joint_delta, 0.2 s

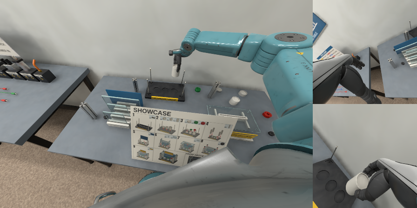R joints 99 47 -102 76 63 -58 57, 643 -353 1009, 0 0 -100, 95 -30 0, 43, tips 16 17 124, 24 75 125, 6 74 125. L joints 68 70 -19 118 78 -105 34, 423 377 1213, 0 0 -100, -100 0 0, 96, tips 15 12 123, 21 -106 124, 4 -106 125. Torso joints 340. Base. Head -20 52. Camera 127 -26 1389, 58 -21 -79, -34 -94 0

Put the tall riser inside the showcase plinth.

R500501500501500500500485t502527493i498485497m500487496 L500500500501500500500500
